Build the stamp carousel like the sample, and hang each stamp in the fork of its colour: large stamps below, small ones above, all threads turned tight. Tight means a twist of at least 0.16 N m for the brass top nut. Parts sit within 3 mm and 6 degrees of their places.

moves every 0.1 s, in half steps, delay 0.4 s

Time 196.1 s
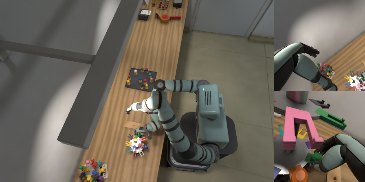C560 R482849348486594468407499538020t513521604i518553606m503555605e525779420 L489715341500600500599500489080t513510603i518411604m503410605e545721295

Rt500499500i500501500m500501500
Rt500499500i500501500
Rt500499500i500502500m500502500
Rt500498500i500503500m500503500
Rt500495500i500507500m500506500
R501494504t500494500i500509500m500507500
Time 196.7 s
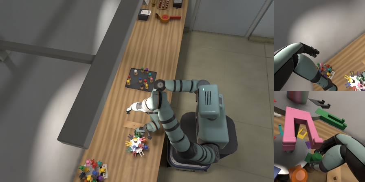C560 R482849348486594468407499538022t513520605i518554606m503556606e525779420 L489715341500600500599500489080t513510603i518411604m503410605e545721295

R506486517t500497500
R510476537e505476534
R516474564500504500500e510470556
R517476587500508500500e516472573
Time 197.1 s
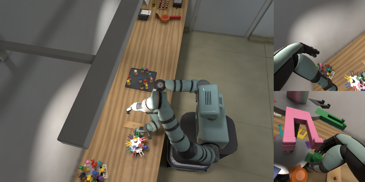C560 R482849348486594468407499538031t513517605i518559606m503561606e525779420 L489715341500600500599500489080t513510603i518411604m503410605e545721295

R517484600500510500500
R517492606500512500500
R517496606500512500500
R516498604499514498500
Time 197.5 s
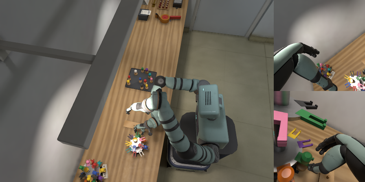C560 R484845356486594468408499539037t512514605i518564606m503564606e526774427 L489715341500600500599500489080t513510603i518411604m503410605e545721296

R516500604500514500500e542492574
R516500604502514499500
R516500604502516499500
R516500602500516500500
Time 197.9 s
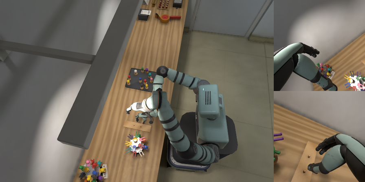C560 R487844378483593469411499546037t512515605i518564606m503565606e532771446 L489715342500600500599500489080t513510603i518411604m503410605e545721296

R516502602500516500500
R516502602500516500500e561496555
R516502602500516500500e563494548
R515502600500516500500
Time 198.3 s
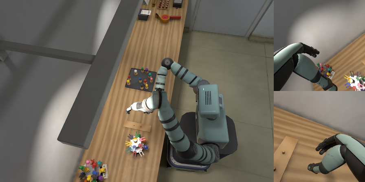C560 R490844401480593471417499556037t512515605i518564606m503565606e543770463 L489715342500600500599500489080t513510603i518411604m503410605e545721295

R515502600502516499500
R514502603502516499500
R514502603500516500500
R515502600500516500500
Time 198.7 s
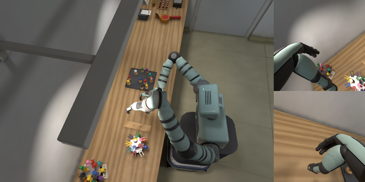C560 R493845425476593472424500565037t512515605i518564606m503565606e557769476 L489715342500600500599500489080t513510603i518411604m503410605e545721296

R515502600501516502500
R515502600501516502500e544498512
R515502600500516500500e539494508
R515502600500516500500
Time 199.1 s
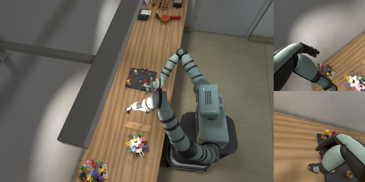C560 R496846448473593475432500574037t512515605i518564606m503565606e572770485 L489715342500600500599500489080t513510603i518411604m503410605e545721296

R514502599500514500500
R515502600502514499500
R515502600503514501500
R515502600501514502500
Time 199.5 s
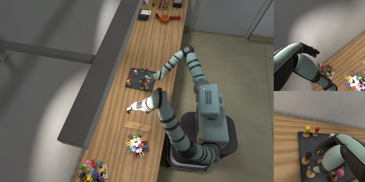C560 R499848474470593478443501582037t512515605i518564606m503565606e586769489 L489715342500600500599500489080t513510603i518411604m503410605e545721296

R514502597500512500500
R512500591500510500500
R511500575503508501500
R510498554503506501500
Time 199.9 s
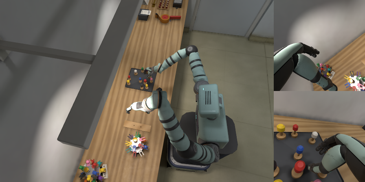C560 R501849494468593482451500587037t512515605i518564606m503565606e590770489 L489715342500600500599500489080t513510603i518411604m503410605e545721296

R507496527
R502496506500502500500
hold
hold
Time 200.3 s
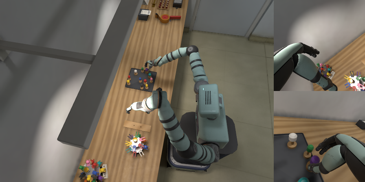C560 R503850514466593484458501591037t512515605i518564606m503565606e591771490 L489715342500600500599500489080t513510603i518411604m503410605e545721296

hold
hold
R503496495
R502496493
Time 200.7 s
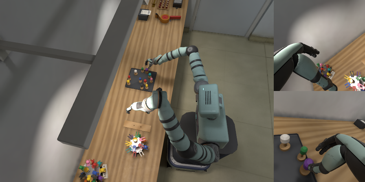C560 R504850518466593484459501591037t512515605i518564606m503565606e591771490 L489715342500600500599500489080t513510603i518411604m503410605e545721296

hold
hold
hold
R496516493e478502497
R492536490
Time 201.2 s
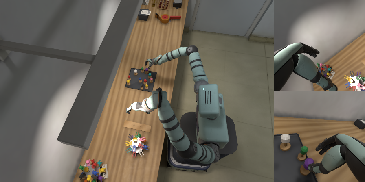C560 R504850517466593484459501591037t512515605i518564606m503565606e591771490 L489715342500600500599500489080t513510603i518411604m503410605e545721296

R495540491502500499500
R499534496
R501518497
R504502499
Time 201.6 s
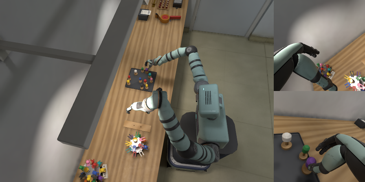C560 R503853516466593484459501591037t512515605i518564606m503565606e589771490 L489715342500600500599500489080t513510603i518411604m503410605e545721296

hold
hold
hold
hold
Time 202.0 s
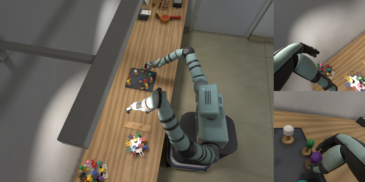C560 R502860516466593485459500591037t512515605i518564606m503565606e585774489 L489715342500600500599500489080t513510603i518411604m503410605e545721296

hold
hold
R501494497
hold
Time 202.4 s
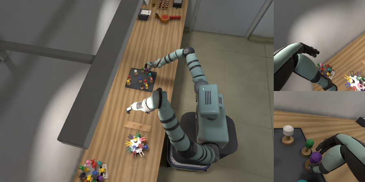C560 R503860516466593485459500591037t512515605i518564606m503565606e585774489 L489715342500600500599500489080t513510603i518411604m503410605e545721296

hold
hold
Rt500507500i499493500m500494500
R502496499501498502500
Rt500507500i500493500m500494500
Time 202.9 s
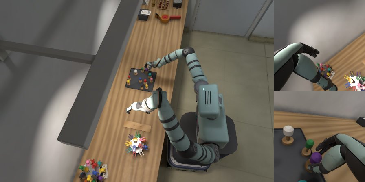C560 R502860516466593485459500591037t512515605i518564606m503565606e585774489 L489715342500600500599500489080t513510603i518411604m503410605e545721296

Rt500506499i500492499m500494499
Rt500505500i500493500m500494500
Rt500501500i500498500m500499500
Rt501505498i500497498m500499499
Rt501511497i500495498m500498499
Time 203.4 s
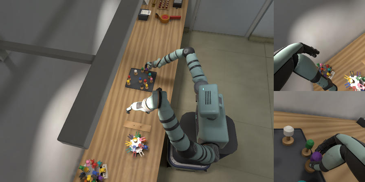C560 R502860516466593485458500591024t513521605i518557606m503558606e585774489 L489715342500600500599500489080t513510603i518411604m503410605e545721296

Rt501513496i500493497m500497498
R501492497
R501470496t501511497i499492498m500496498
R499446492500496500500
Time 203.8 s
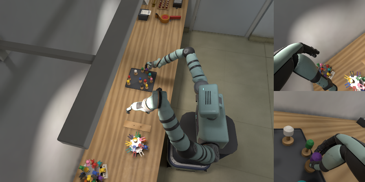C560 R502860516466593485458500591022t513521605i518555605m503556605e585774489 L489715342500600500599500489080t513510603i518411604m503410605e545721296

R492430471500490500500
R483424449500484500500
R474434429500480500500
R469450415500476500500
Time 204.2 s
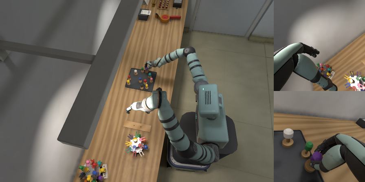C560 R502856516466593485458500591020t513523604i518555605m503556605e586773489 L489715342500600500599500489080t513510603i518411604m503410605e545721296

R467462408500476500500
R466470406500476500500e475488494
R468476405500474500500
R469480403500472500500
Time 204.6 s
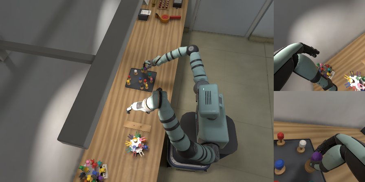C560 R498842504468593480447499585020t513523604i518555605m503556605e591769489 L489715342500600500599500489080t513510603i518411604m503410605e545721296

R469486403498472501500
R469488403498472501500
R470490400500472500500
R471492402500472500500e447492480
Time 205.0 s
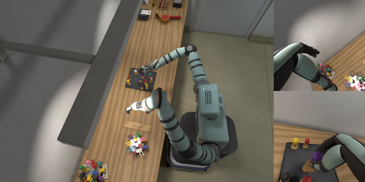C560 R490836483473593475431499573020t513523604i518555605m503556605e587766488 L489715342500600500599500489080t513510603i518411604m503410605e545721295

R473494401500472500500
R472494400500470500500
R472496400498470501500
R475500401498470501500
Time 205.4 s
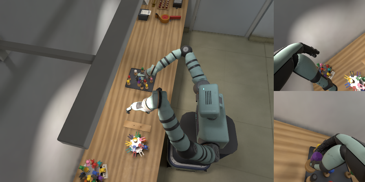C560 R482835459480593469416500554020t513523604i518555605m503556605e576765485 L489715342500600500599500489080t513510603i518411604m503410605e545721296

R477502400500470500500
R477502400500472500500e440500461
R479504400500472500500e441500457
R479504400500470500500e440506453
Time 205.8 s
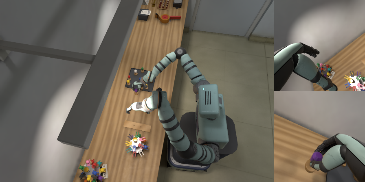C560 R477835440486593466407500537020t513523604i518555605m503556605e567765481 L489715342500600500599500489080t513510603i518411604m503410605e545721296

R480506399498472501500e443510450
R482506398499472503500e443512445
R485510400501472502500e447512442
R485510400500474500500
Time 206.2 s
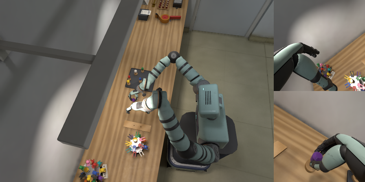C560 R472836418495593464401500515020t513523604i518555605m503556605e554766472 L489715342500600500599500489080t513510603i518411604m503410605e545721296

R487510399500474500500
R489512400499476503500
R493516399498476501500
R494516401500478500500
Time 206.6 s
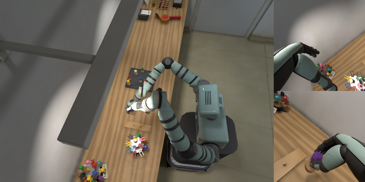C560 R468839395503593464400500493020t513523604i518555605m503556605e542767461 L489715342500600500599500489080t513510603i518411604m503410605e545721296

R495516405501480502500
R499516410499482503500
R502514425498486501500
R501510447500490500500e489524455
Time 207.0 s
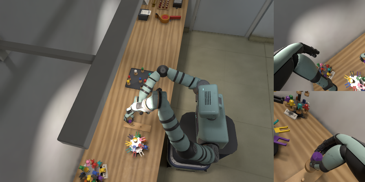C560 R465843370511593465404501473020t513523604i518555605m503556605e530775443 L489715342500600500599500489080t513510603i518411604m503410605e545721296

R504504473
R504498494499498503500
hold
hold
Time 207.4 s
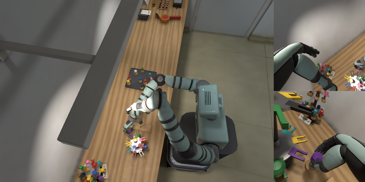C560 R465846355514593466407500462020t513523604i518555605m503556605e526781433 L489715341500600500599500489080t513510603i518411604m503410605e545721296

hold
hold
R504498501
hold
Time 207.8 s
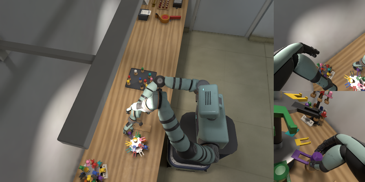C560 R465847353514593466408499461020t513523604i518555605m503556605e526782430 L489715342500600500599500489080t513510603i518411604m503410605e545721296

Rt500510498m501497500
hold
hold
hold
R505496496502500493500
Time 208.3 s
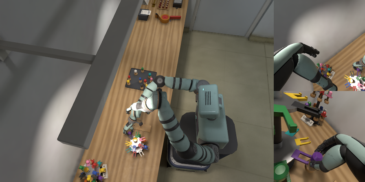C560 R465847353514593466408499461020t513523604i518555605m503556605e526782430 L489715342500600500599500489080t513510603i518411604m503410605e545721296

R509496489502502489500
R513498483501502491500
R516496480
R519496481500502500500
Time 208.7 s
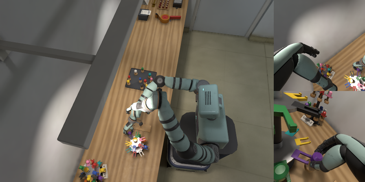C560 R465847353514593466408500461020t512522604i518554605m504557606e526782430 L489715342500600500599500489080t513510603i518411604m503410605e545721296

R520496483500506500500
R520496489500514500500
R520498495500520500500t502511497
R521496499500524500500
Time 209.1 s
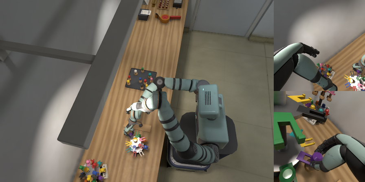C560 R468847349519592467408506462020t512522604i518554605m504557606e525781427 L489715341500600500599500489080t513510603i518411604m503410605e545721296

R524496502502528499500e506456479
R525496506502532499500
R523496507500534500500
R523496505500534500500
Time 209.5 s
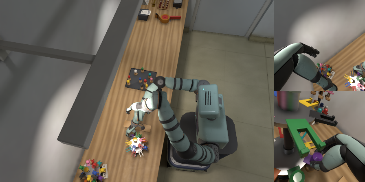C560 R471847347515592465404506473020t512522604i518554605m504557606e526773424 L489715342500600500599500489080t513510603i518411604m503410605e545721296

R522498503500534500500
R523498501500534500500
R523496499500532500500
R523500499500532500500
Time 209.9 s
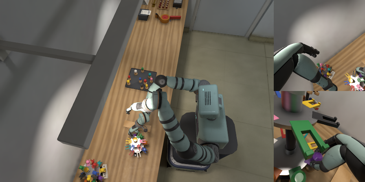C560 R475847348508593463400506493020t512523604i518554605m504557606e527768422 L489715341500600500599500489080t513510603i518411604m503410605e545721296

R523506499500530500500
R516506499500524500500
R512504498500516500500m500496499
R508502499500508500500
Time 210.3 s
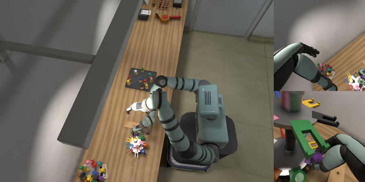C560 R479847348498593462402505518020t512523604i518554605m504557606e527766419 L489715342500600500599500489080t513510603i518411604m503410605e545721296

hold
R503496501
hold
Rt502508498i500494498m500497498
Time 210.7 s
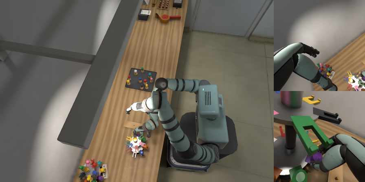C560 R482849348491592463407505537020t512523604i518554605m504556606e527766414 L489715341500600500599500489080t513510603i518411604m503410605e545721296

R503498501500502500500t501503500i500498500m500499500
Rt500499500i500501500m500501500
R502496499i500501500m500502500
Rt500499500i500502500m500502500
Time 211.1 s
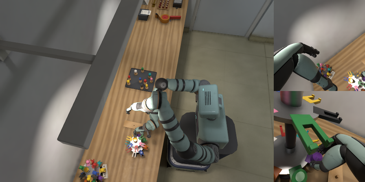C560 R482849348491593463407505537020t512522604i518554605m503556606e527766414 L489715341500600500599500489080t513510603i518411604m503410605e545721296

Rt500498500i500503500m500503500
Rt500495500i500507500m500505500
Rt500494500i500507500m500506500
R503496503m500504500
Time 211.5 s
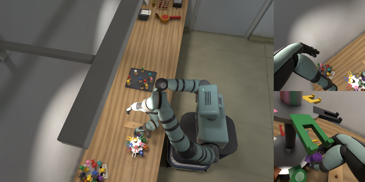C560 R482849348491593463408506538023t513521605i518556606m503557606e527766414 L489715341500600500599500489080t513510603i518411604m503410605e545721296

R506486517t500498500
R510476537e508472531
R510468562
R508464580
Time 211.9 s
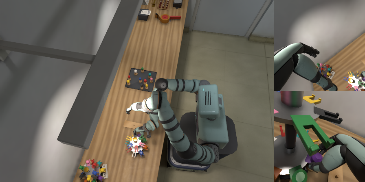C560 R482849347491593463408506538033t512517605i518562606m503562606e527766414 L489715341500600500599500489080t513510603i518411604m503410605e545721296

R502470592500502500500
R495478599
R490484601503502501500e527490580
R487486599e531490572
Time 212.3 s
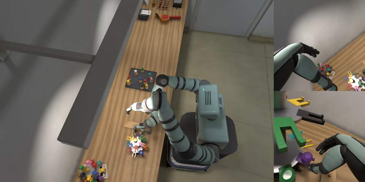C560 R484845355490592463408505538037t512515605i518564606m503564606e529761421 L489715341500600500599500489080t513510603i518411604m503410605e545721296

R487488597501502502500e532498569
R487492597501504502500e533502565
R485494598
R483496599502504499500
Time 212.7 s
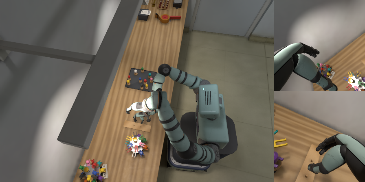C560 R482840376489593464408505539037t512515605i518564606m503564606e534757439 L489715342500600500599500489080t513510603i518411604m503410605e545721296

R481498599
R482500597501502502500
R482500597501504502500e529506535
R482502597503504501500e527504529
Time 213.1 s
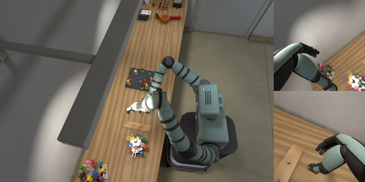C560 R479838398488592464409504541037t512515605i518564606m503564606e542756455 L489715342500600500599500489080t513510603i518411604m503410605e545721296

R480504598e524520532
R480506596501502502500e521526531
R480506596501504502500e517526526
R480508596501504502500e511526520
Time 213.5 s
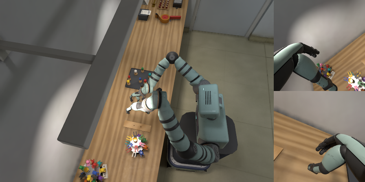C560 R473839423486593465410503543037t512515605i518564606m503564606e552758467 L489715342500600500599500489080t513510603i518411604m503410605e545721296

R480510596503504501500e504522511
R482512595e503532514
R481514593501502502500
R479516594501502504500
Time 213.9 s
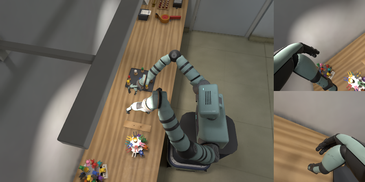C560 R469841442485593465411502545037t512515605i518564606m503564606e556762472 L489715342500600500599500489080t513510603i518411604m503410605e545721296

R480518589503502503500
R481518582503502501500
R486516566
R491512547
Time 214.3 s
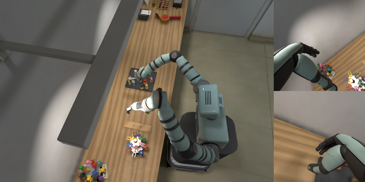C560 R463845466484593466412502547037t512515605i518564606m503564606e557771477 L489715342500600500599500489080t513510603i518411604m503410605e545721296

R497504522
R501498504
R501496497501502502500
hold
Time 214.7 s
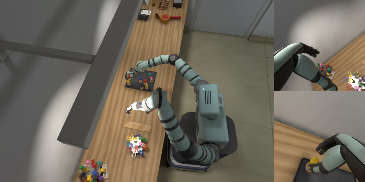C560 R459849482483593467412501548037t512515605i518564606m503564606e556781478 L489715342500600500599500489080t513510603i518411604m503410605e545721295

hold
hold
hold
R503494495
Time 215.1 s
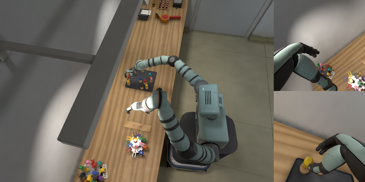C560 R459850486482593467412500548037t512515605i518564606m503564606e556784478 L489715342500600500599500489080t513510603i518411604m503410605e545721295

hold
R504494494
hold
hold
hold
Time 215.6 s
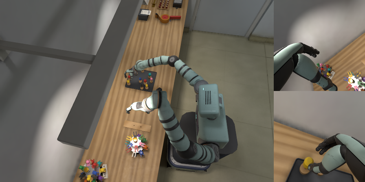C560 R458850486482593467412500548037t512515605i518564606m503564606e556784478 L489715342500600500599500489080t513510603i518411604m503410605e545721296

R497518491
R492538484
R494542487
R500536494
